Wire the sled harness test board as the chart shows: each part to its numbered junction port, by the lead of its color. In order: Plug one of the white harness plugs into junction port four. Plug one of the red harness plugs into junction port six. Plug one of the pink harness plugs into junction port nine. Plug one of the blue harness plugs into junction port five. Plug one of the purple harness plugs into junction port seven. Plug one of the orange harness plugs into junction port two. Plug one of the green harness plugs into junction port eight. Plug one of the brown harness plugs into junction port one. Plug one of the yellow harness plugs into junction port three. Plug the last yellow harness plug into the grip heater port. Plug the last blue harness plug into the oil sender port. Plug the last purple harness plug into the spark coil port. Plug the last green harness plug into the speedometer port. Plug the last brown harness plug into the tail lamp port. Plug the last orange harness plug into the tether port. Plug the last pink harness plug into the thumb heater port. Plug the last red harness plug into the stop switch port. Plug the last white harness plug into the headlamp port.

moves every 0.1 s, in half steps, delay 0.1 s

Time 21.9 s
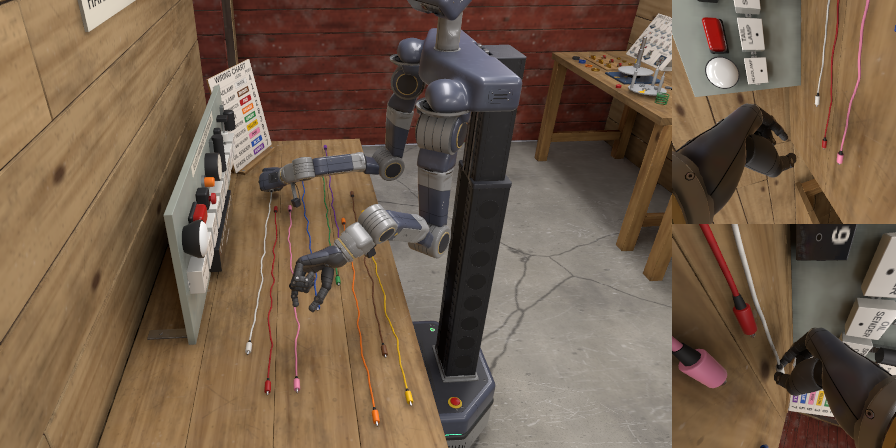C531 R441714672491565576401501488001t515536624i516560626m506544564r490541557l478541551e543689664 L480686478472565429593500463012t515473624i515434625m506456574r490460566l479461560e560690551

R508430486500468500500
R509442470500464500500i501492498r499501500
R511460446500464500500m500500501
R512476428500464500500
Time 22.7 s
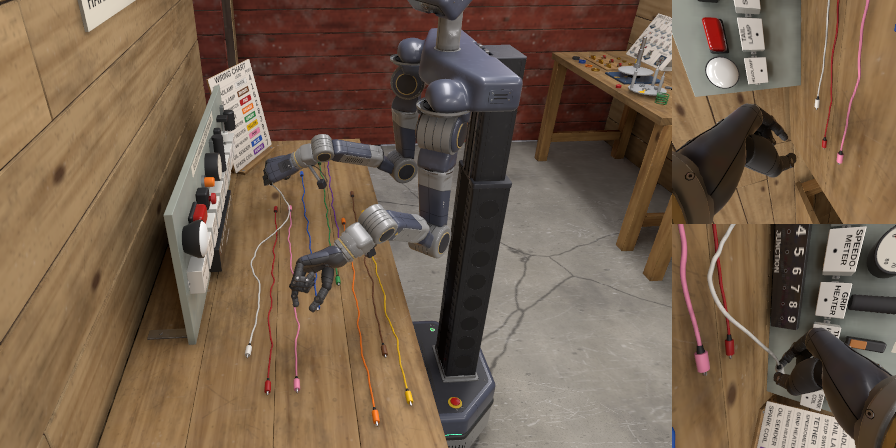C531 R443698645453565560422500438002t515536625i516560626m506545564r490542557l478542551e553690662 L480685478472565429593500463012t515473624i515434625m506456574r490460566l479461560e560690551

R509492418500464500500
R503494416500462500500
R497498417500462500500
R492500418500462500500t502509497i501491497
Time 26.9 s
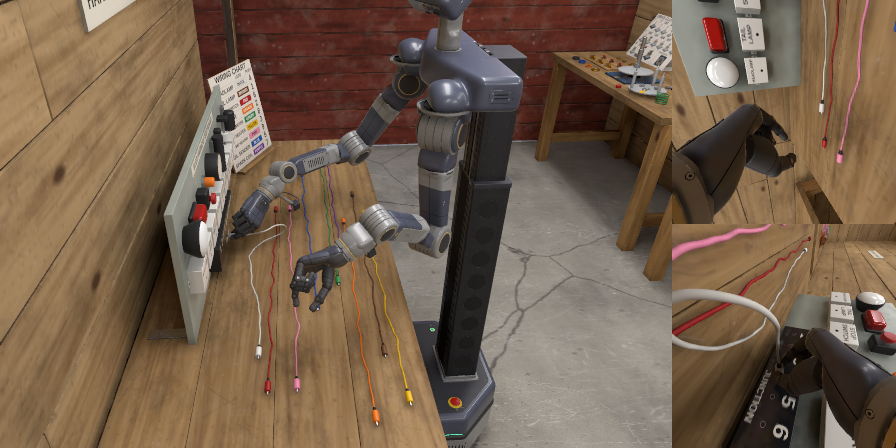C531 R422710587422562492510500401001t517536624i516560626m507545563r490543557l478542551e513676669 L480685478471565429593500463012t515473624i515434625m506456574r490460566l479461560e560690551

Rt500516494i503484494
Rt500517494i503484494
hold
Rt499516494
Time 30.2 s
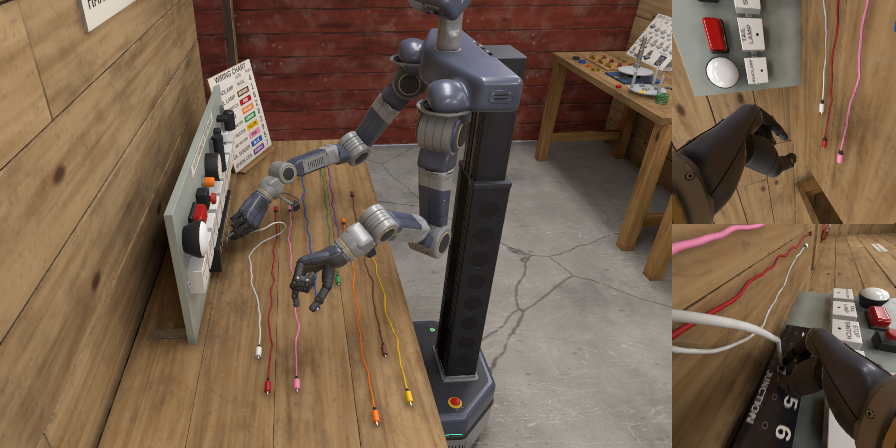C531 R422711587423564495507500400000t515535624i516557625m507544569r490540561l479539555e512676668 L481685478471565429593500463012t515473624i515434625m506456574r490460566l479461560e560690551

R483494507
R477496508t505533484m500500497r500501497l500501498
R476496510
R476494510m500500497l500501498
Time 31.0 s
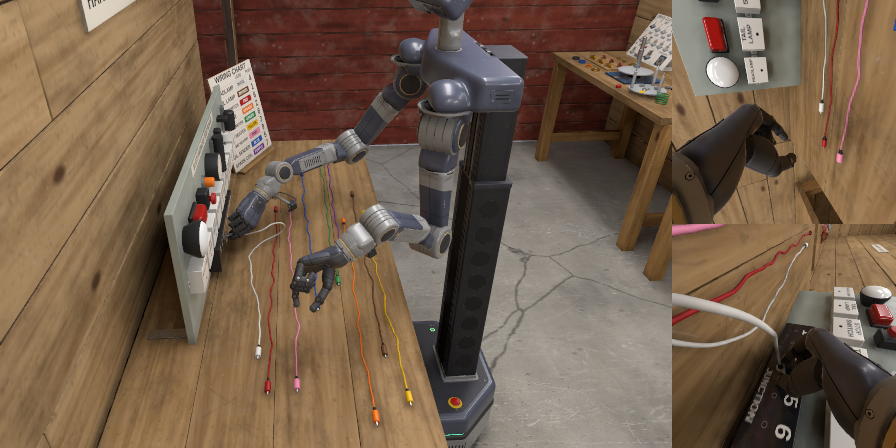C531 R420711587424565494508501400000t517536623i516558625m507545563r490542556l478541551e510675668 L481685478471565429593500463012t515473624i515434625m506456574r490460566l479461560e560690551

R491496506i507467482r500502499
R500498503t502525490i505474488r500501499
R502498501499502502500t501509497i502491497r500500499
Rt501500500i500501500r500499500
Rt501498500i500502500
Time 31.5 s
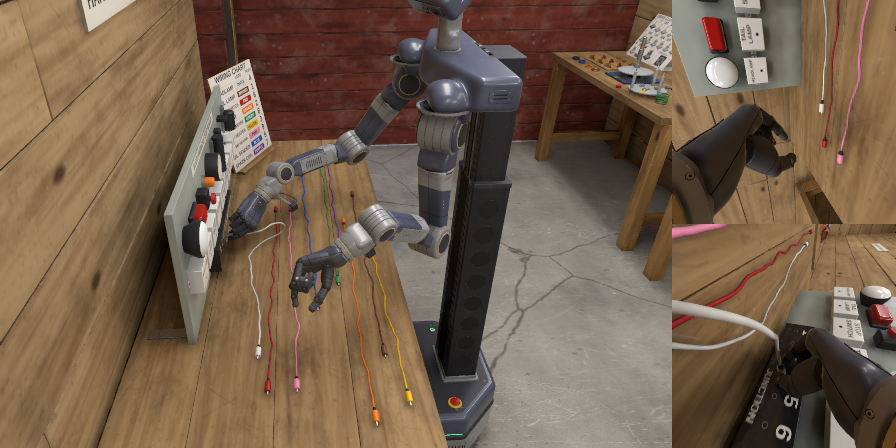C531 R420711587423564494507500400002t516535624i516558626m507545563r490542556l478541551e512676668 L480686478472565429593500463012t515473624i515434625m506456574r490460566l479461560e560690551

Rt500497500i499503500
Rt500496500i499503500
Rt499496500i499504499m500499505r500499502l500499504
Rm500499504r500499506l500499503
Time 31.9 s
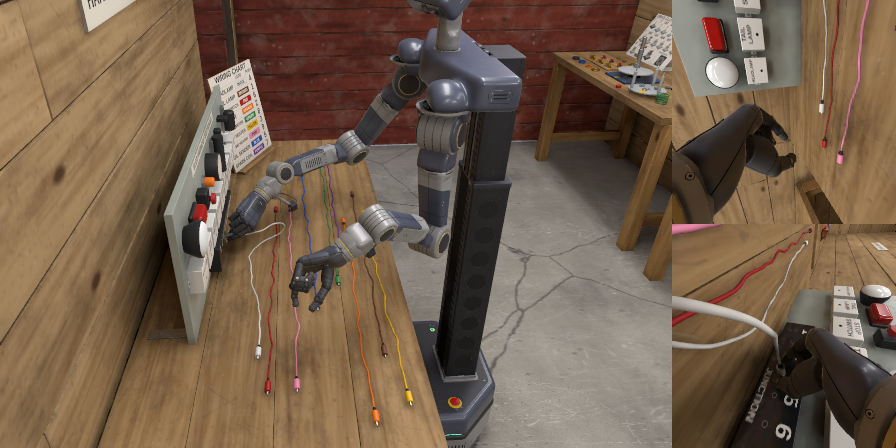C531 R420711587423564495507500400007t516531624i515562626m507545563r490542556l478541551e511676668 L480686478472565429593500463012t515473624i515434625m506456574r490460566l479461560e560690551

Ri500502500m499499508r500499505l501498506
Rm499500504l500500503
R504496501m499501504r500501504l500500503
R512480501m500500502l500500502
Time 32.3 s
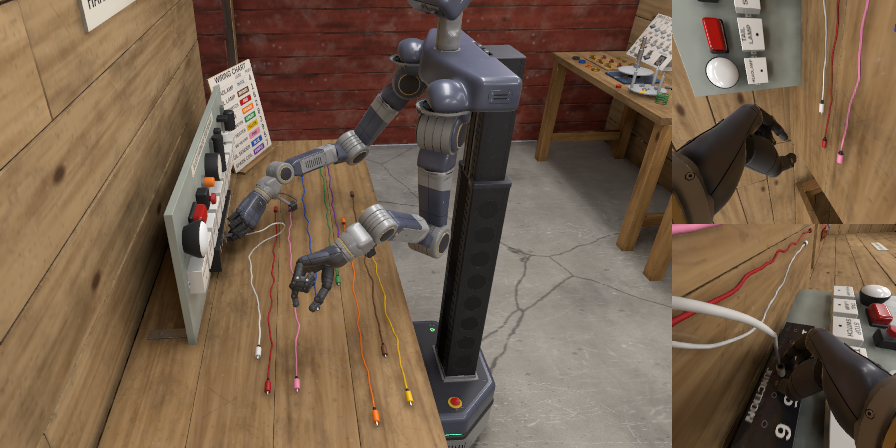C531 R420711587423564495507500400010t516530624i515565626m506544570r490541562l478540557e512676668 L480686478472565429593500463012t515473624i515434625m506456574r490460566l479461560e560690551

R515464503t499499501i499500500m500500502r500500502
R512468504m500500502r500500502
R508484503m500500502l501500501
R504494501m500500502r500499501
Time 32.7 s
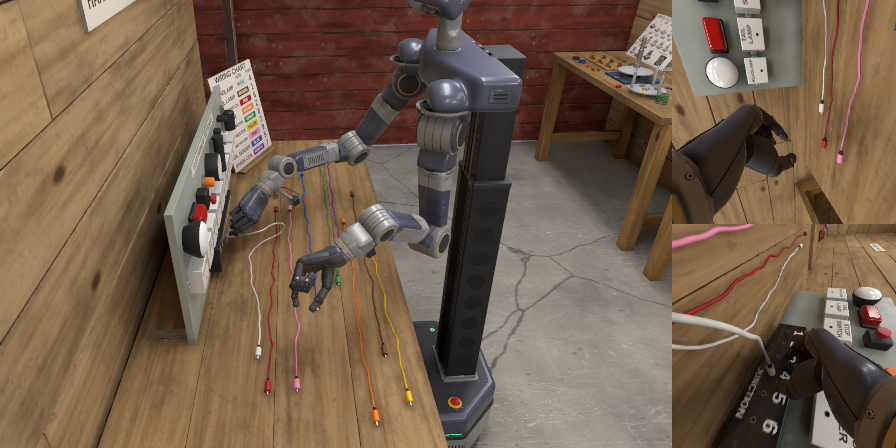C531 R422705587423564495507500400011t515528625i515565626m506544572r490541565l478539558e513677669 L480685478472565429593500463012t515473624i515434625m506456574r490460566l479461560e560690551

Rr500499501
hold
hold
R523484499500512500500t500499500i500501500
R542468500500524500500
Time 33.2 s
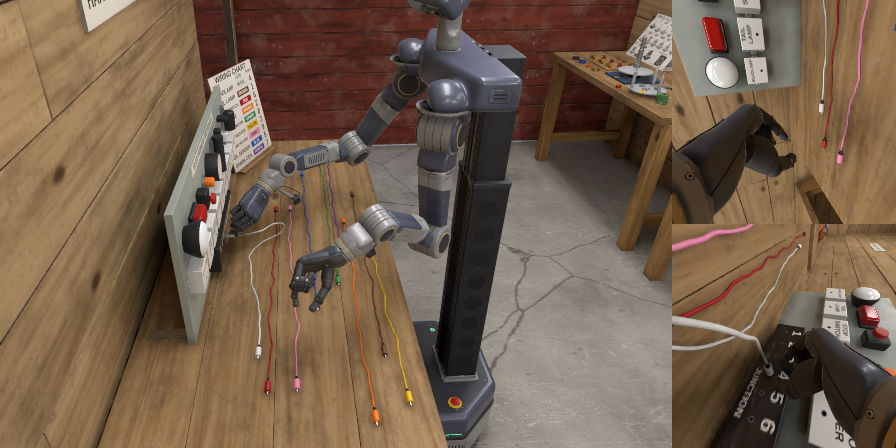C531 R423704587423564496506500400011t515528625i515565626m506543574r490540566l479540559e515678668 L480686478472565429593500463012t515473624i515434625m506456574r490460566l479461560e560690551

R551462504500530500500
R552462510500534500500
R546470525500536500500
R538478539500536500500
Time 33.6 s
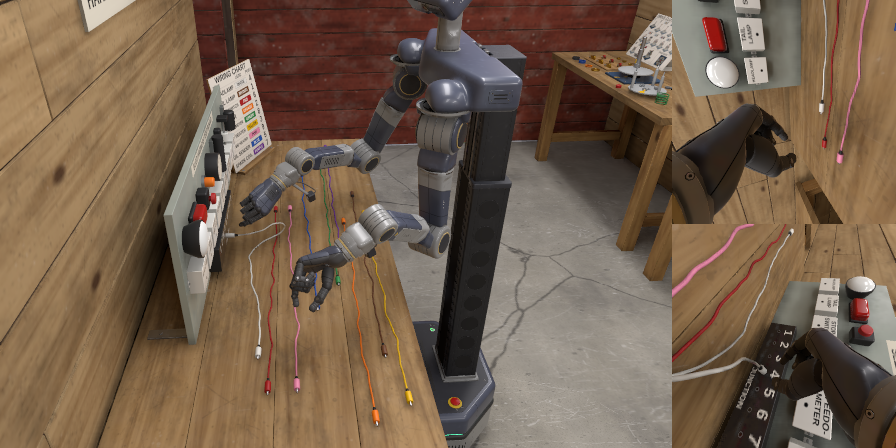C531 R434696589424564513483500402012t515527625i515566626m506544574r490540566l479540559e525684663 L480685478472565429593500463012t515473624i515434625m506456574r490460566l479461560e560690551

R534486553500536500500
R529494562502536501500
R528496564502536501500
R526496564500536500500
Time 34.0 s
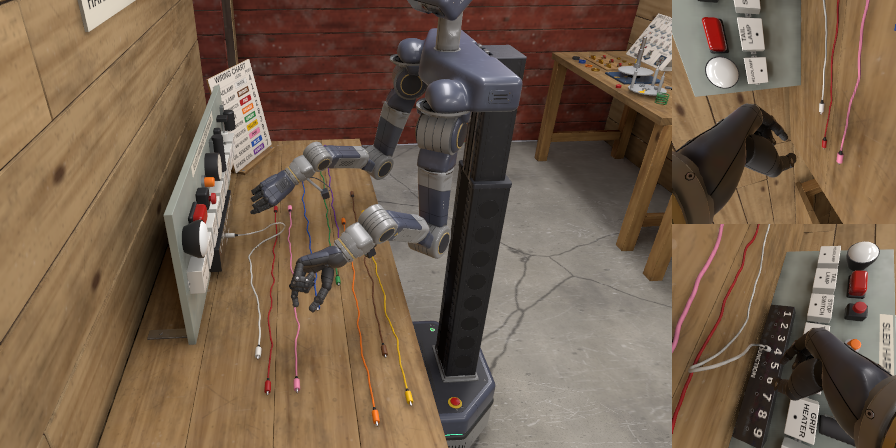C531 R441694601431564533457500410012t515527625i515566626m506544574r490540566l479540559e535688662 L480686478472565429593500463012t515473624i515434625m506456574r490460566l479461560e560690551

R524498566500536500500
R522502567503536500500
R514506566503536500500
R507510566500536500500
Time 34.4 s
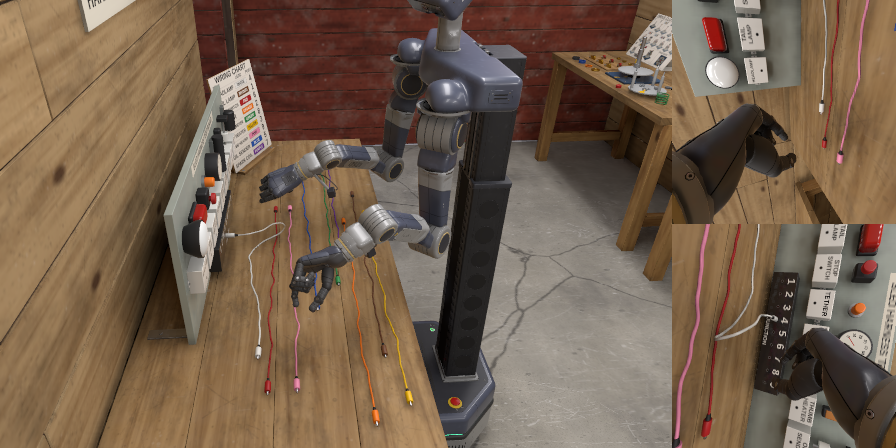C531 R446694617442564551434500425012t515527625i515566626m506544574r490540566l479540559e542689661 L480686478472565429593500463012t515473624i515434625m506456574r490460566l479461560e560690551

R502512567500536500500
R499514570500536500500
R498516569501536498500
R498518565501536498500
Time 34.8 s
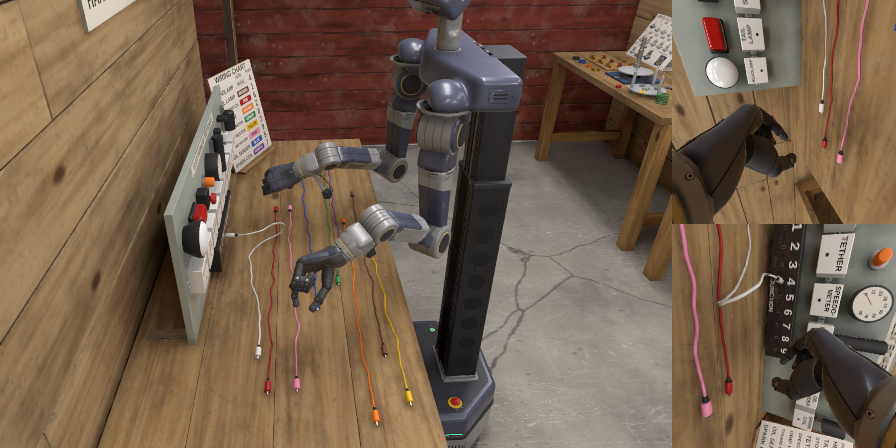C531 R446697632458564564416500446012t515527625i515566626m506544574r490540566l479540559e544689661 L480686478472565429593500463012t515473624i515434625m506456574r490460566l479461560e560690551

R499522553500536500500
R498530538500536500500
R497538522500534500500
R497544508500534500500
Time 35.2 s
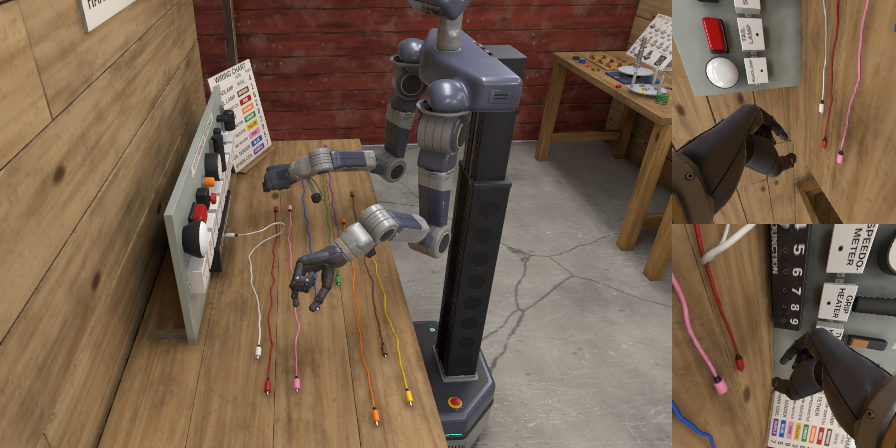C531 R446703643478564573404500471012t515527625i515566626m506544574r490540566l479540559e539689661 L480685478472565429593500463012t515473624i515434625m506456574r490460566l479461560e560690551

R499540502502530501500
R500532500502524501500
R500520500500514500500e474492499
R500508500498506499500
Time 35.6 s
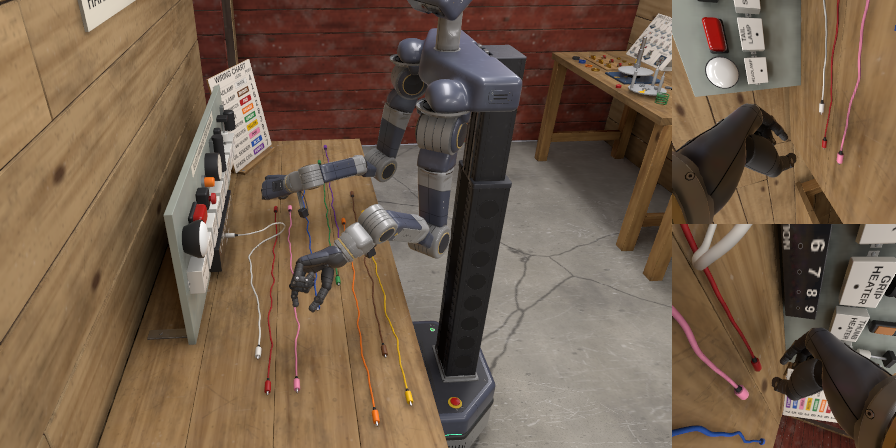C531 R446711643493563577400500492012t515527625i515566626m506544574r490540566l479540559e532687659 L480686478472565429593500463012t515473624i515434625m506456574r490460566l479461560e560690551

hold
hold
R502500501
hold
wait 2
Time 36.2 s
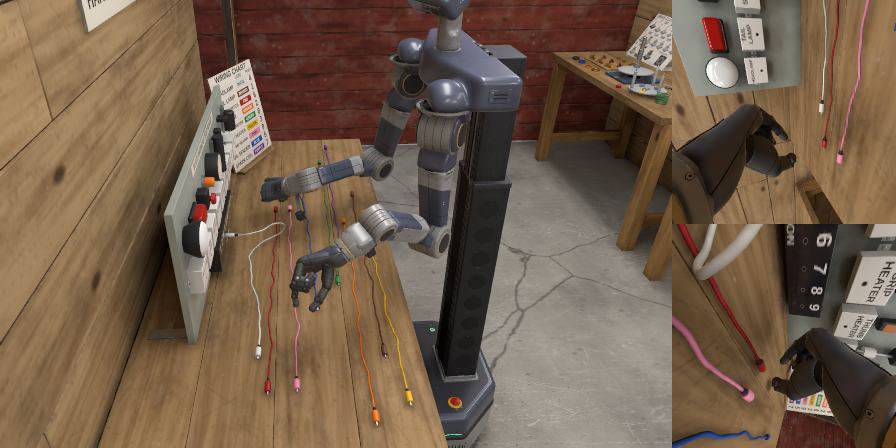C531 R446712643495564577400500493012t515527625i515566626m506544574r490540566l479540559e532686659 L480686478472565429593500463012t515473624i515434625m506456574r490460566l479461560e560690551

R502514501
R503528502
R503530502
R502526501
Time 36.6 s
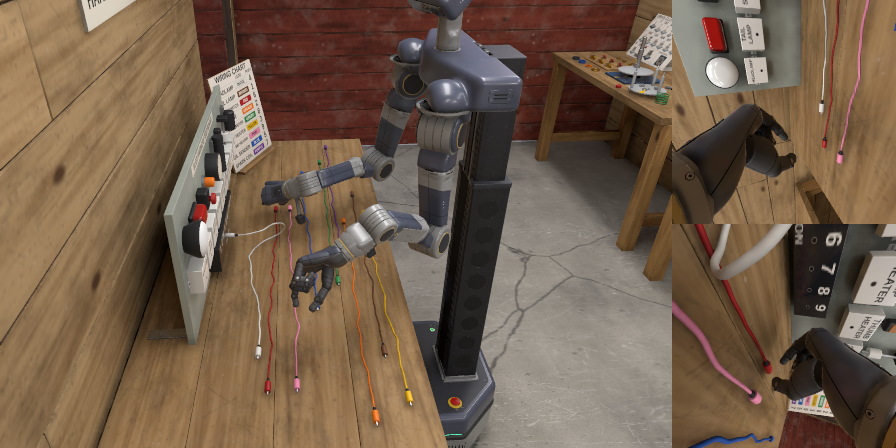C531 R446717644495564577400500493012t515527625i515566626m506544574r490540566l479540559e533687659 L480686478472565429593500463012t515473624i515434625m506456574r490460566l479461560e560690551

R502522501
R502516501
hold
hold
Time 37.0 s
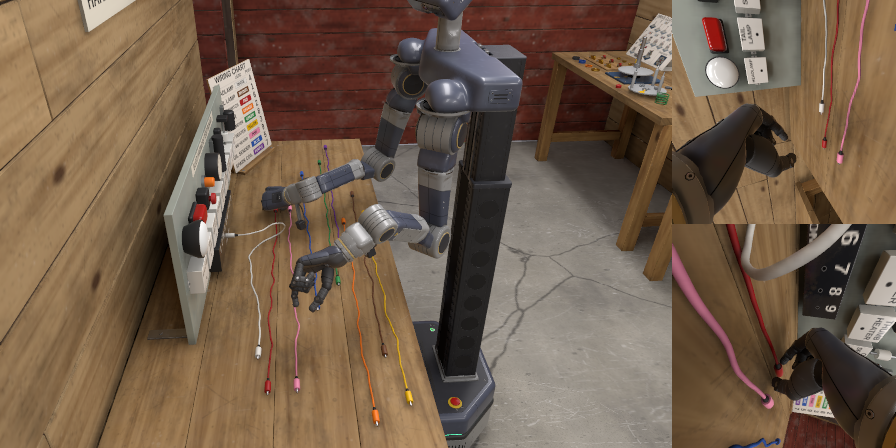C531 R446721644495564577400501493012t515527625i515566626m506544574r490540566l479540559e533687659 L480686478472565429593500463012t515473624i515434625m506456574r490460566l479461560e560690551

Rt500506500i500495500
R502500501t500507500i500494500
Ri501493500
Rt500506500i501493500
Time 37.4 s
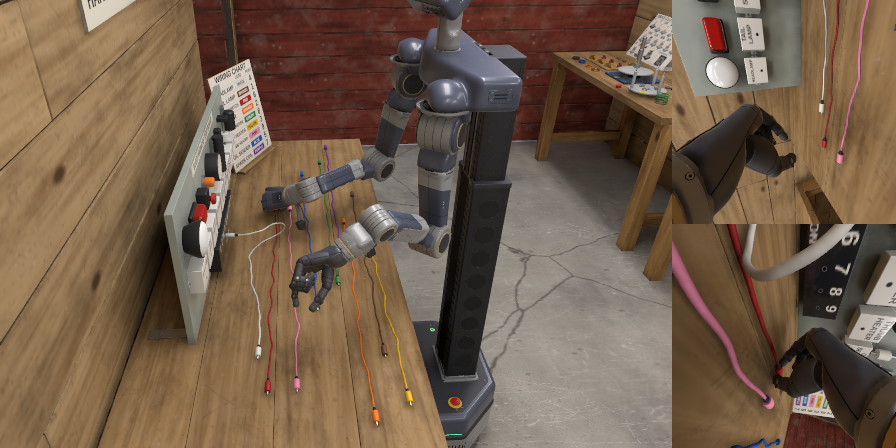C531 R446721643495564577400500493004t515533625i515561626m506544574r490540566l479540559e533687659 L480686478472565429593500463012t515473624i515434625m506456574r490460566l479461560e560690551

Rt500506500i501493500
Rt501504498i501495498
Rt501510496i502490496m500500498r500500498l500500499
Ri502489496m500500497r500500497l500500497
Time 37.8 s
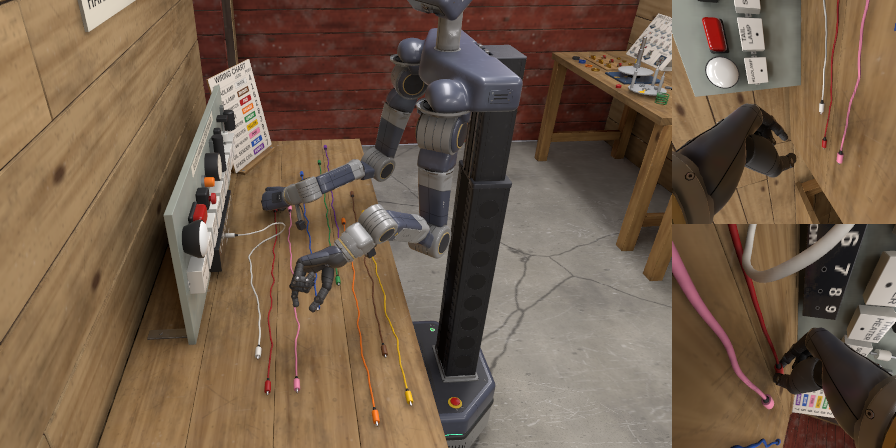C531 R446721643495564577400500493002t515534625i516559626m506544574r490540566l479540559e533687659 L480686478472565429593500463012t515473624i515434625m506456574r490460566l479461560e560690551

Rt501508497i501492497
Rm500500497r500500497
Rm500500497r500500497l501501498
Rt501508498m500500497l501501498
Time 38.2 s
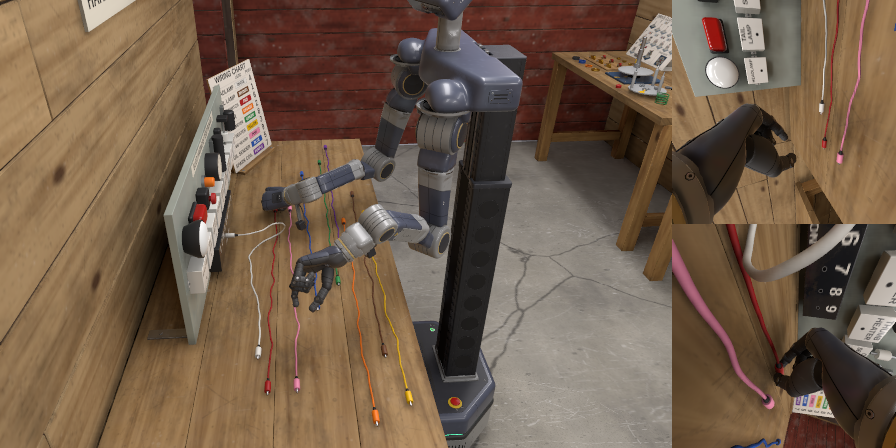C531 R446721643495564577400500493002t515535624i516559625m506544569r490540561l479540555e533687659 L480686478472565429593500463012t515473624i515434625m506456574r490460566l479461560e560690551

Rm500500497r500500497l500501498
hold
Rm500500497r500501498l500500498
R502496501
R502486501500496500500
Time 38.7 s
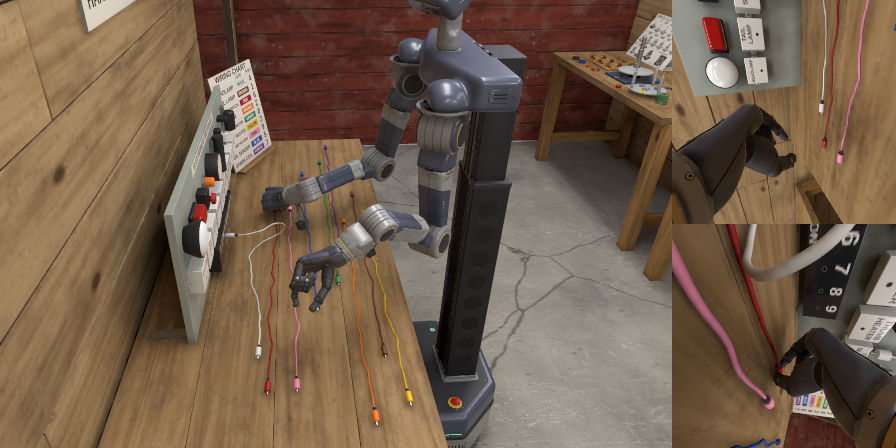C531 R446720643495564577400501493002t515535624i516559625m506544566r490541559l479541553e533687659 L480686478472565429593500463012t515473624i515434625m506456574r490460566l479461560e560690551

R503474502500492500500m500501498r500501499l500501499
R503464502500482500500
R503454502500474500500
R506450502500468500500r499501499
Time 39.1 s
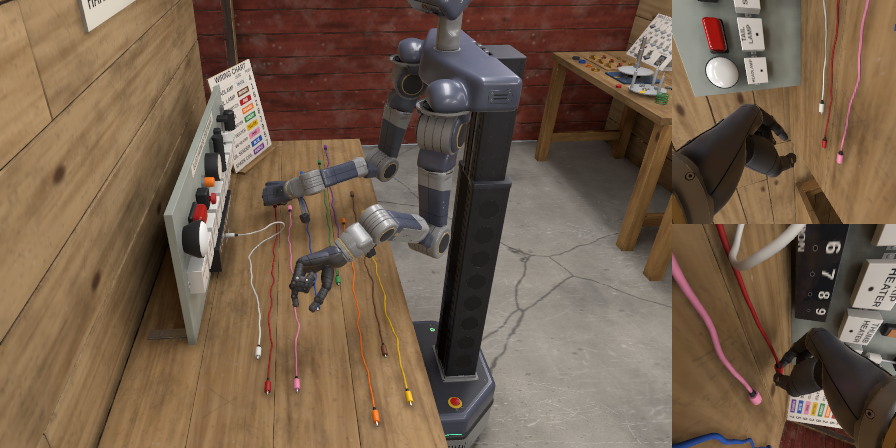C531 R446713643485564575402501480002t515535624i516559625m506545564r490542558l478542552e538688661 L480686478472565429593500463012t515473624i515434625m506456574r490460566l479461560e560690551

R506450502502464501500
R504454498500464503500
R501460491499464502500
R496474478500464500500
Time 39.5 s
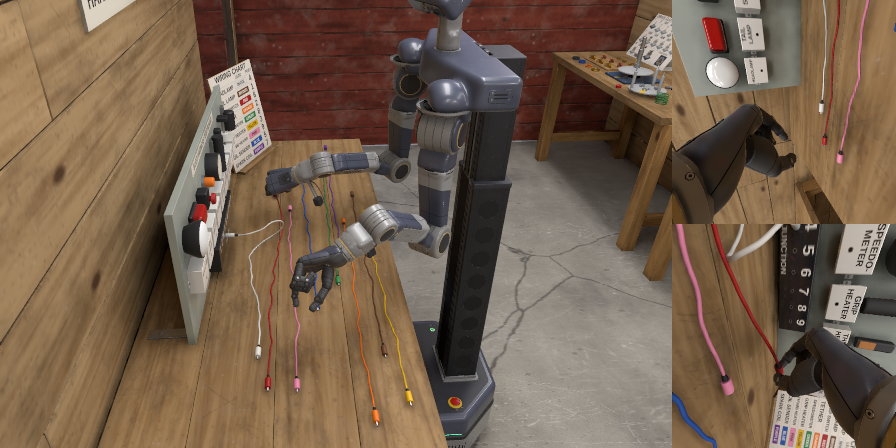C531 R446703642465564568411500454002t515535624i516559625m506545564r490542557l478542552e548690662 L480685478472565429593500463012t515473624i515434625m506456574r490460566l479461560e560690551

R491486464502464501500t501509498i502491498
R491492457500464500500t501508498i501492498
R491494454500464500500t501509497i501491497
R489496456500464500500t501511497i501489496m500500499r500501499l500500499
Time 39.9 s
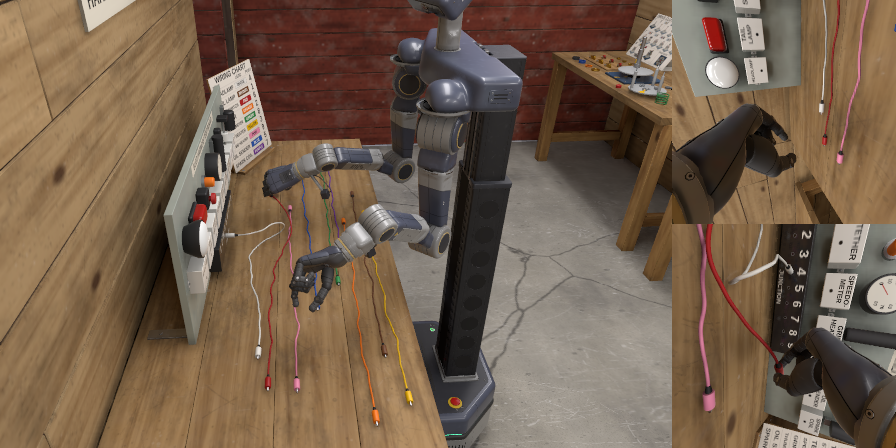C531 R443701632447564556427501431002t515535624i516559626m506545564r490542557l478542552e550690662 L480686478472565429593500463012t515473624i515434625m506456574r490460566l479461560e560690551

R487496456500464500500t501512496i502488496
R487496456499462502500t501514495i502487495
R488496455497462500500t502516495i503485495
R488494458498464499500t502517494i503483494
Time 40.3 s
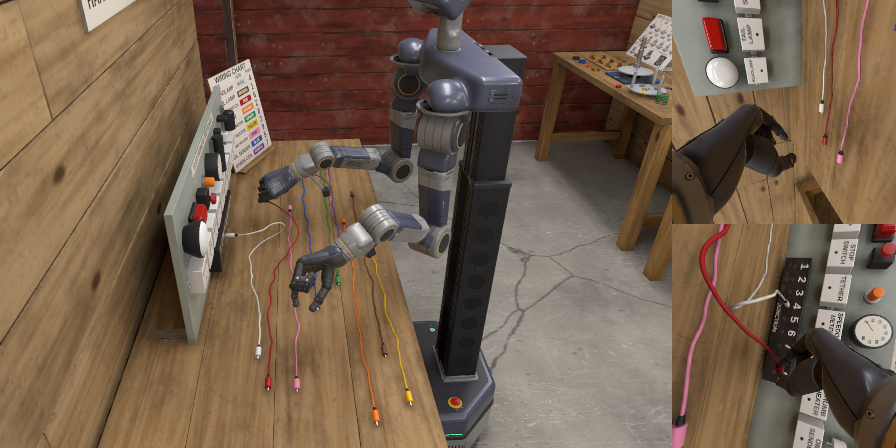C531 R439700621434564539449500414002t515535624i516558626m506545563r490543556l478542551e547690662 L480686478472565429593500463012t515473624i515434625m506456574r490460566l479461560e560690551

R487494459500464500500r500500499
R486496461500464500500
R484500464500464500500
R478504472500462500500
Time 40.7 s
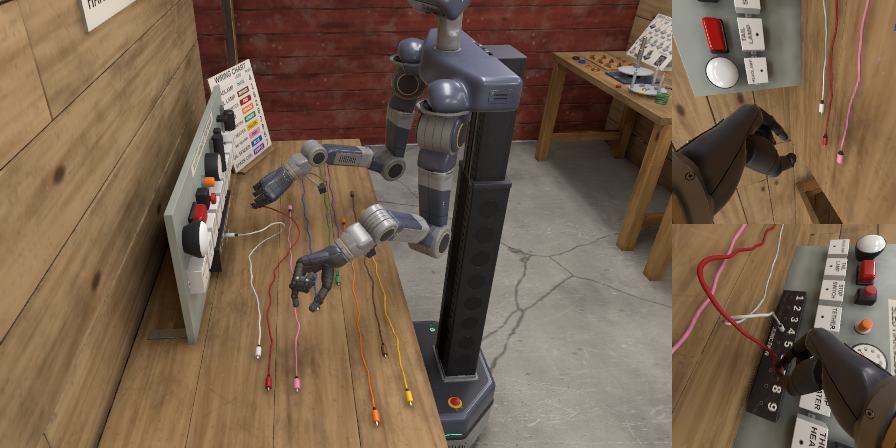C531 R435700612426564520475501403001t515535624i516558626m506545563r490543556l478542551e540688665 L480686478472565429593500463012t515473624i515434625m506456574r490460566l479461560e560690551

R474506482498462499500
R473508486498466499500
R471510489499470502500e449480530
R473510490499478502500t502514496i502486495e454480524
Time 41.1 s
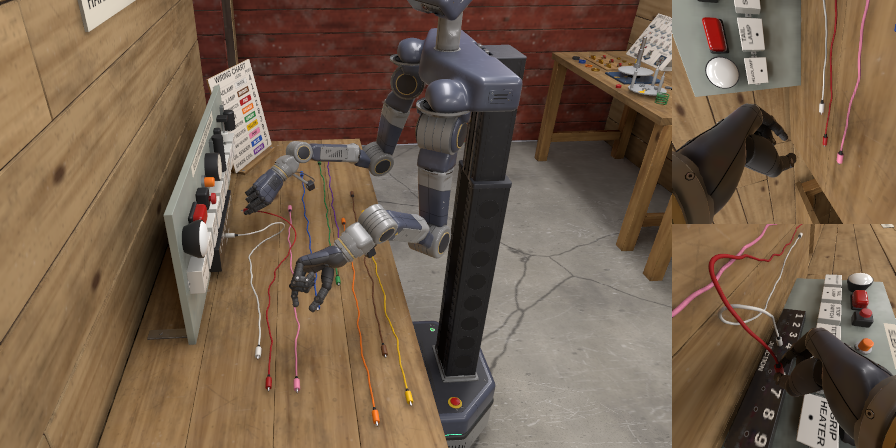C531 R429702607423564500501501400001t515535624i516558626m506545563r490543556l478542551e530685670 L480686478472565429593500463012t515473624i515434625m506456574r490460566l479461560e560690551

R476508493498488499500t502512496i502487495
R487504491498494499500t501507498i501492497
R495500497
R500498500t501508498i501493498r500500501
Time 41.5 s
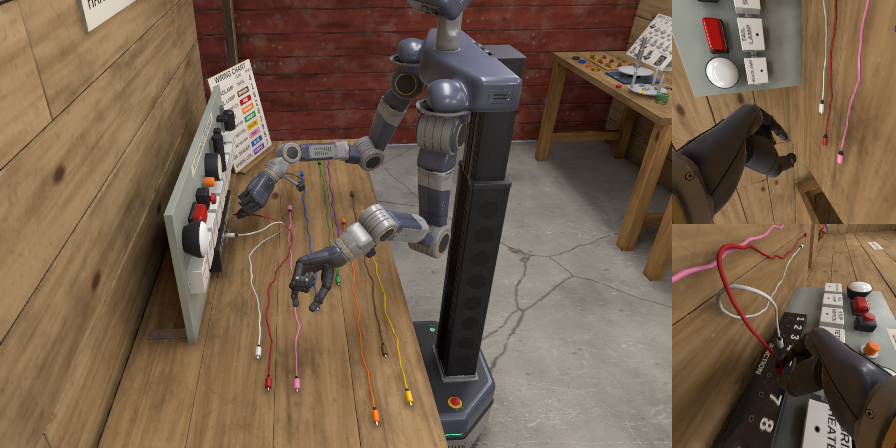C531 R425703605423564495506500400002t515534624i516558625m506545563r490543556l478542551e525683672 L480686478472565429593500463012t515473624i515434625m506456574r490460566l479461560e560690551

Rm500500501l501500501
hold
hold
R497510500501500498500
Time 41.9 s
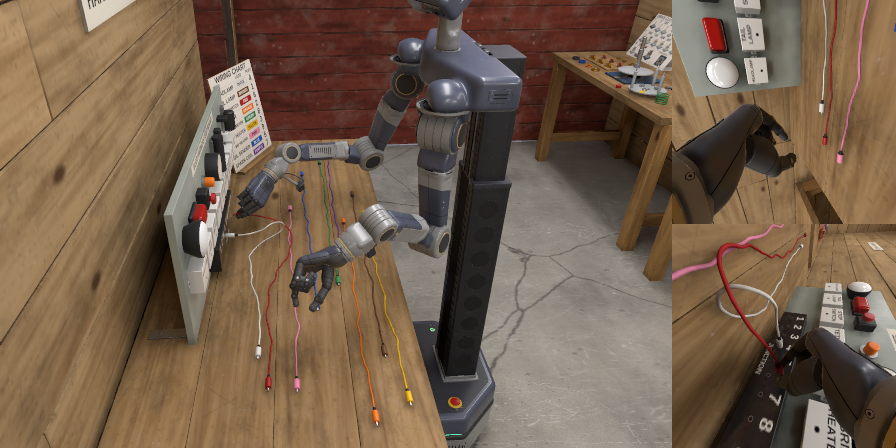C531 R425703605423564495506500400002t515535625i516559626m507545564r490543557l479542552e525683672 L480685478472565429593500463012t515473624i515434625m506456574r490460566l479461560e560690551

R494522498501500496500
R492526497
R493524500500500497500
R492516501
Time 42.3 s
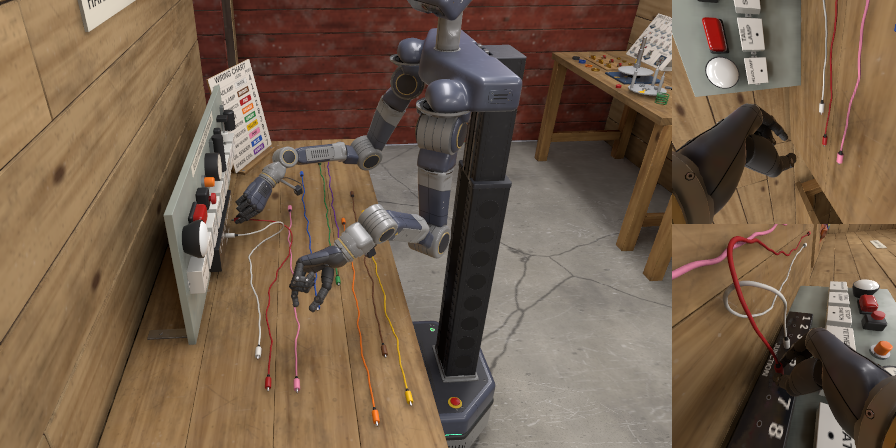C531 R423709605425566495506500400002t515535625i516559626m507545564r490543557l479542552e523682671 L480686478472565429593500463012t515473624i515434625m506456574r490460566l479461560e560690551

R492506501
R496500499
R497498500
R497500500
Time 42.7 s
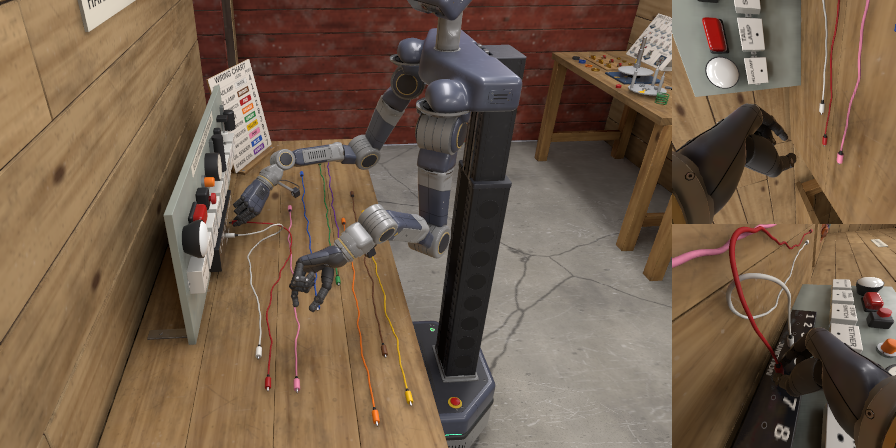C531 R421710605425566495506500400002t515535625i516559626m507545564r490543557l479542552e521681671 L480685478472565429593500463012t515473624i515434625m506456574r490460566l479461560e560690551

R497500500
R494498501
R493496503
R492496501500502500500t500509497i501491497
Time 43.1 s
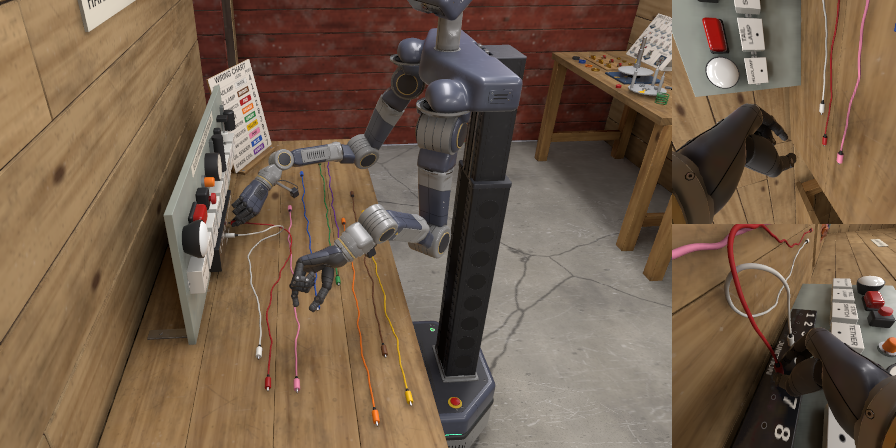C531 R420710605425566495507500400002t516535625i516559626m507545564r490543557l479542552e520680671 L480685478471565429593500463012t515473624i515434625m506456574r490460566l479461560e560690551

R490498503t500510497i502489497m500500499
R490498503t500512496i502488496r500500499l500500499
R490498503t499513496i502486495
Rt499515495i502485494
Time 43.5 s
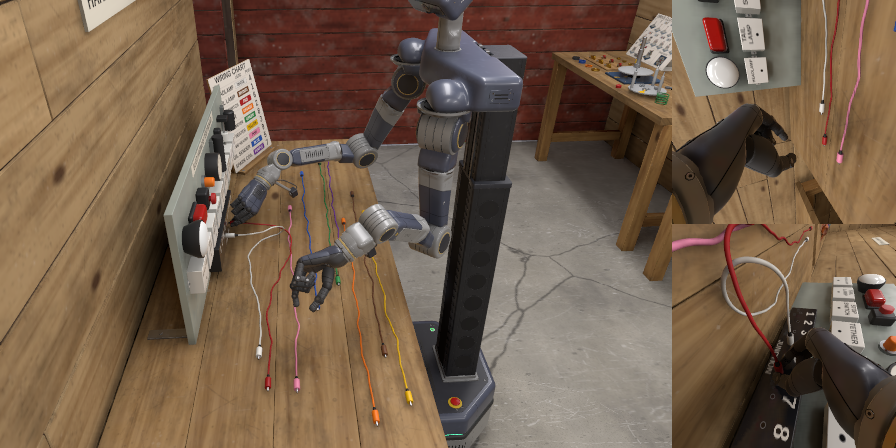C531 R419710605426567496506500400002t517535624i516558626m507545563r490543556l478542551e519680671 L480685478471565429593500463012t515473624i515434625m506456574r490460566l479461560e560690551

Rt499516494i503483493
hold
Ri503484494
hold
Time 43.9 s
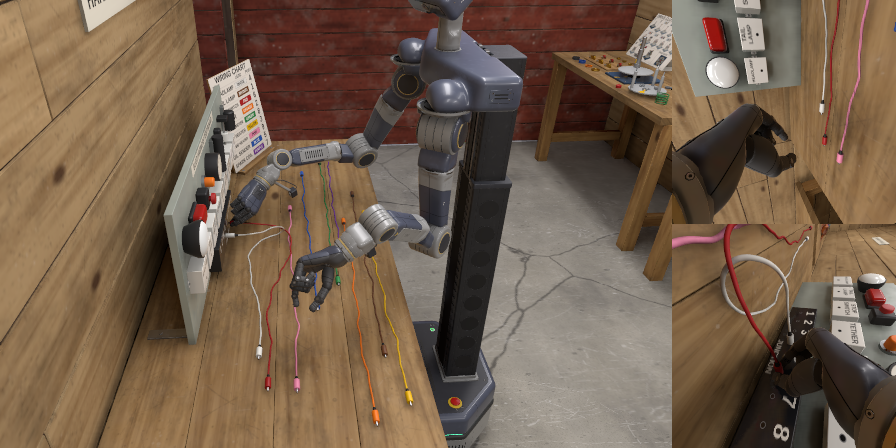C531 R419710605426567496506500400001t517535624i517558625m507545563r490543556l478542551e519680671 L480685478471565429593500463012t515473624i515434625m506456574r490460566l479461560e560690551

hold
R499498502
R500500500t499511497i501489497
R500500500t500503499i500497499
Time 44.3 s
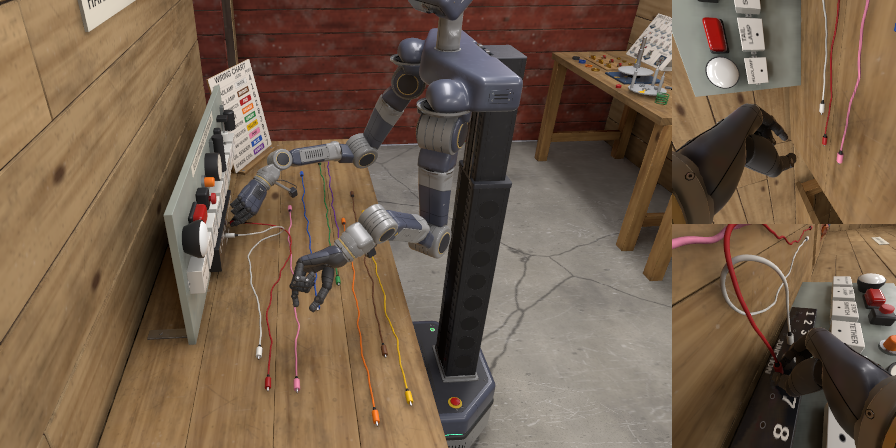C531 R419710605426567496506500400002t517535624i517558626m507545563r490543556l478542551e519680671 L480685478472565429593500463012t515473624i515434625m506456574r490460566l479461560e560690551

Rt500499500i500501500
Rt500498500i500502500
Rt500497500i500503500
hold
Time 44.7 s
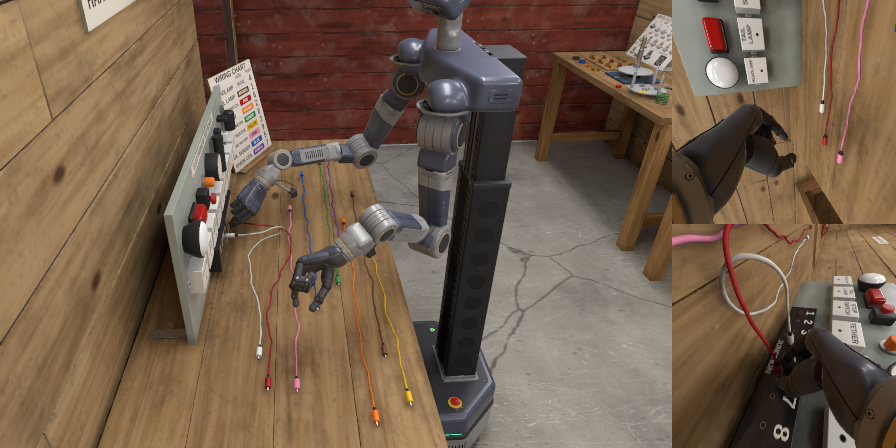C531 R419710605425567496506500400005t517532624i516561626m507545563r490543556l478542551e519680671 L480686478472565429593500463012t515473624i515434625m506456574r490460566l479461560e560690551

hold
Rt499499500i499501500m500501503r500499504l500499501
Ri499501500m500498507l501498505
Rm500499504r500497505l500499504
Rt499500500m500499507r500499505l500499503
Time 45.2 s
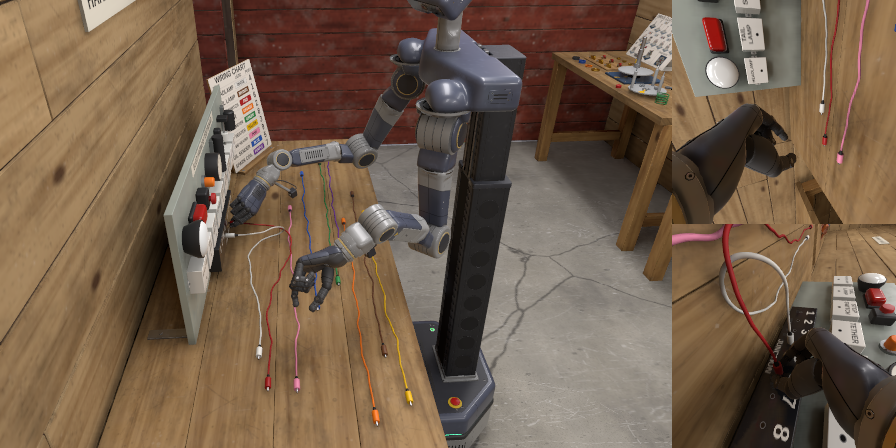C531 R419710605425566496506500400008t516531624i516563626m507544567r490542560l479540554e519680671 L480685478472565429593500463012t515473624i515434625m506456574r490460566l479461560e560690551

Rm500500505r500499505l500500502
Rm500500505r500501503
R504500501r500500502l500500502
R510504502499496504500
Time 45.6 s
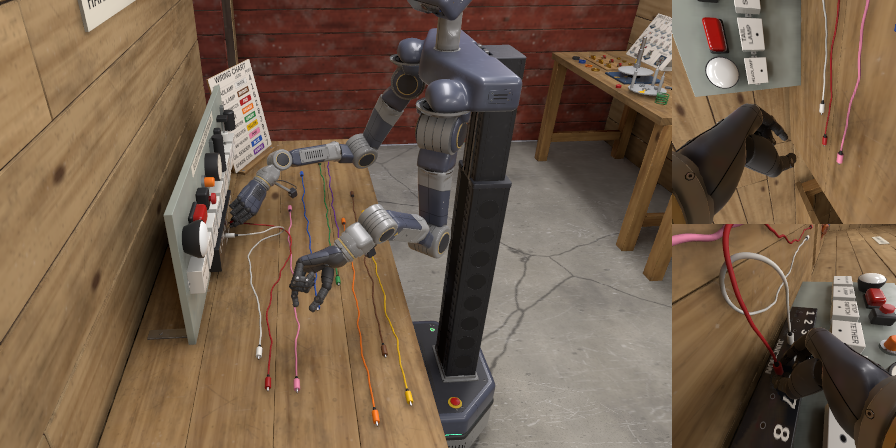C531 R419710605425567496506500400008t515531624i515563626m507544573r490540565l478540556e519680671 L480686478472565429593500463012t515473624i515434625m506456574r490460566l479461560e560690551

R515506503500496507500r500500501l500500502
R510502502r500500501
R506500502
Rl501500501
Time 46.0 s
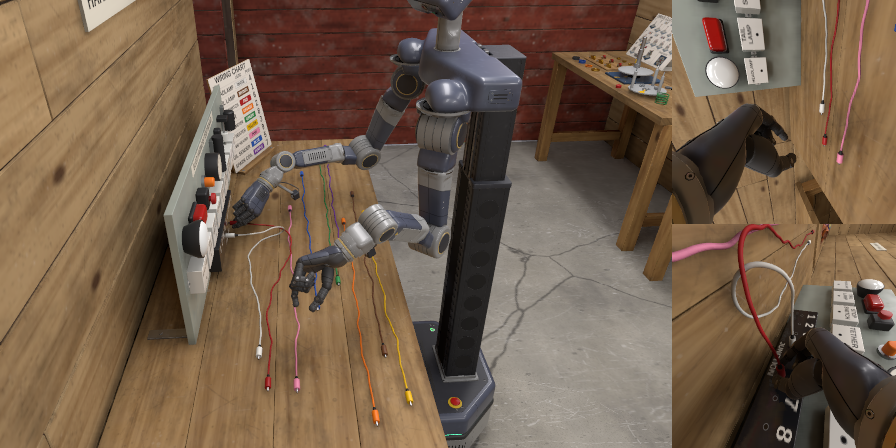C531 R421711605423564494507500400008t515531624i515563626m507544574r490540566l478540558e522682671 L480685478472565429593500463012t515473624i515434625m506456574r490460566l479461560e560690551

Rt500505500i501494500l501499501
hold
Rt500505500i501494500
Rt500502499i500496499
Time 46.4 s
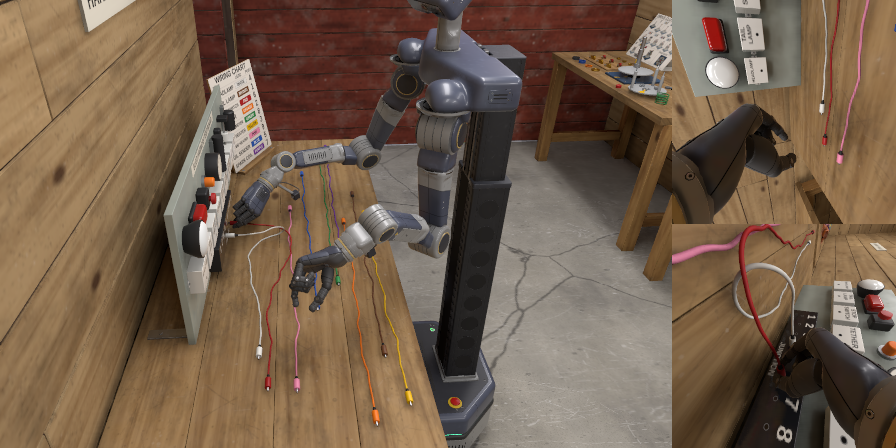C531 R421711605424564494507500400003t515533625i516559626m507544574r490540566l479539559e522682671 L480686478472565429593500463012t515473624i515434625m506456574r490460566l479461560e560690551

Rt501516494i502484493m500500499r500500498l500500499
Rt503528488i505472486m500500497r500500497l500500497
Rt504535483i507467482l501500497
R499496502m500500497r500500497l501501497
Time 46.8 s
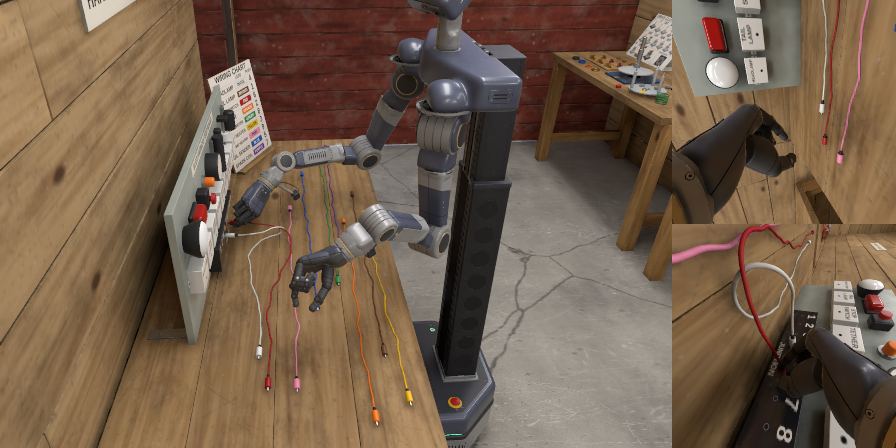C531 R421711605424564494507500400001t515535624i516557625m507544572r490540564l479539558e522682671 L480686478472565429593500463012t515473624i515434625m506456574r490460566l479461560e560690551

R498494503t504533484m500500497r500500497l501501497
R492494504m500500497
R488496506m500500497r500500497l500500498
R483496507m500500497l500500498
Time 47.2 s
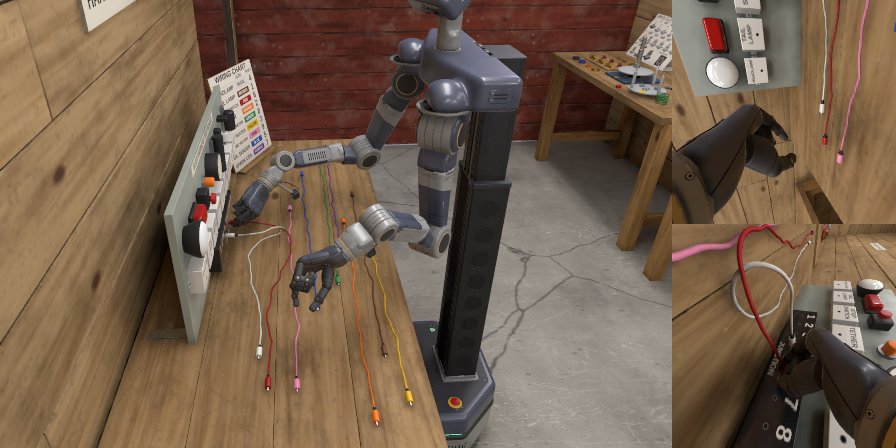C531 R420711605424565494508500400000t516536624i516557625m507544568r490540561l479540554e521681671 L480685478471565429593500463012t515473624i515434625m506456574r490460566l479461560e560690551

R480494508m500500497r500501497l500500498
R476492510
R475494512m500500497r500501498l500501499
R478496511
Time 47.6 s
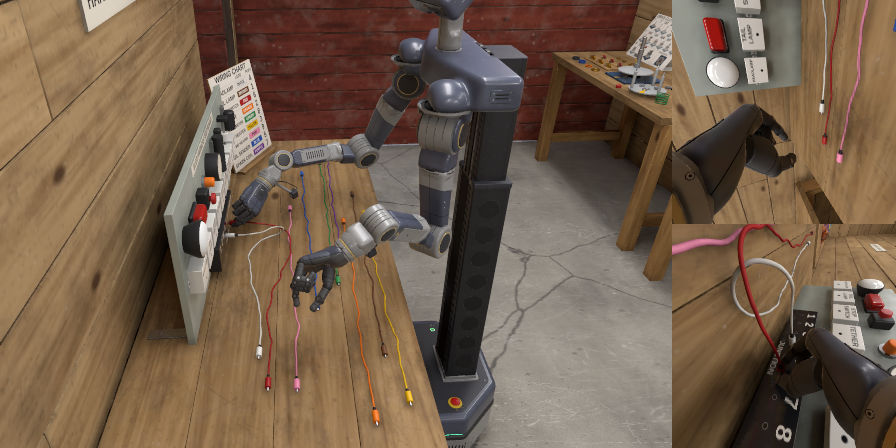C531 R419711605424565494509500400000t517536624i516557625m507544565r490541558l479540552e519680671 L481685478471565429593500463012t515473624i515434625m506456574r490460566l479461560e560690551

R480494511
Rm500501499r499501499l500501499
hold
hold
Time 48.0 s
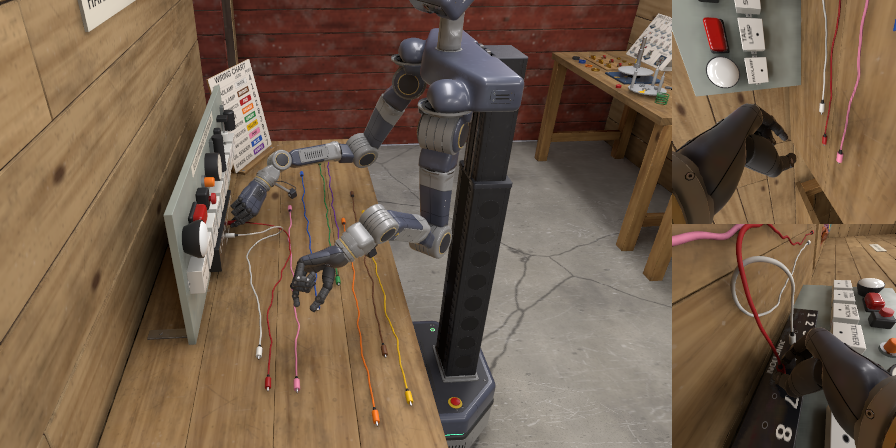C531 R419711605425565493509500400000t517536624i516557625m507545563r490542557l478541551e519680671 L481685478471565429593500463012t515473624i515434625m506456574r490460566l479461560e560690551

R491496506r500501499
R500498503t502525490i505474488
R502498501t500509497i501491497
Rt501500500i500501500r500499500
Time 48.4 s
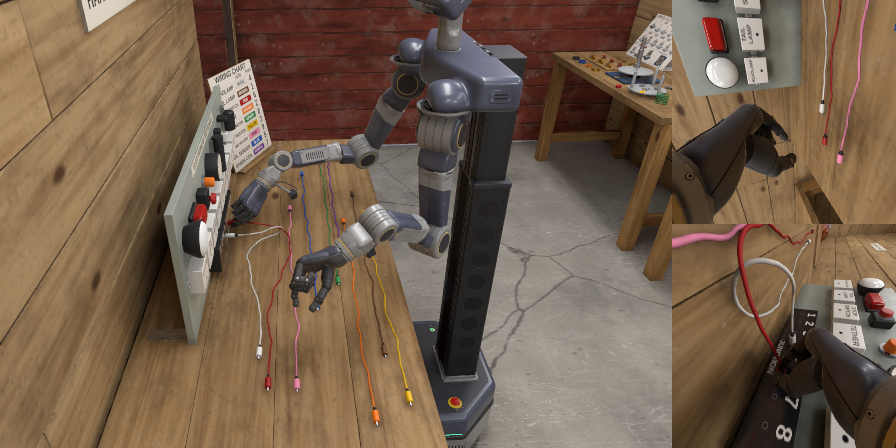C531 R419711605424565494508500400001t516535624i516557625m507545563r490543556l478542551e520681671 L480686478472565429593500463012t515473624i515434625m506456574r490460566l479461560e560690551

Rt501499500i500502500
Rt501498500i500503500
Rt500497500i500504500
Rt499496500i499504500m500498503r500499502l500499504
